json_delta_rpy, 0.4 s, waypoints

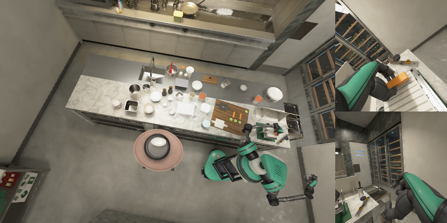R 457 -355 320, 51 66 -55, 84 -25 48, 27, tips 17 18 107, 16 76 108, 6 44 74, -10 40 66, -22 39 60. L 641 128 156, 13 -10 -99, -78 61 -16, 20, tips 15 -29 124, 24 -64 125, 6 -64 125, -10 -42 56, -22 -41 51. Base. Camera -923 496 1925, 22 30 -93, 87 -48 5

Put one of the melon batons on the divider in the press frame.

{"right": {"position": {"x": 0.0, "y": 0.1, "z": 0.0}, "thumb": {"thumb_x": 0.6, "thumb_y": -0.4, "thumb_z": -0.2}, "index": {"index_x": 0.0, "index_y": 0.1, "index_z": 0.0}, "middle": {"middle_x": 0.0, "middle_y": -0.2, "middle_z": -0.4}, "ring": {"ring_x": 0.0, "ring_y": 0.0, "ring_z": 0.1}, "little": {"little_x": 0.2, "little_y": 0.0, "little_z": 0.1}}, "left": {"position": {"x": 0.3, "y": -0.1, "z": -11.2}, "rotation": {"roll": 0.1, "pitch": 0.1, "yaw": -0.1}, "grip": 0.22, "thumb": {"thumb_x": 0.0, "thumb_y": 1.4, "thumb_z": 0.1}, "index": {"index_x": -0.2, "index_y": -1.2, "index_z": 0.1}, "middle": {"middle_x": 0.0, "middle_y": -1.1, "middle_z": 0.1}, "ring": {"ring_x": -0.2, "ring_y": -0.2, "ring_z": -0.2}, "little": {"little_x": 0.6, "little_y": 0.4, "little_z": 0.8}}, "base": {"forward": -0.1, "left": -0.1, "turn_left": 0.0}}
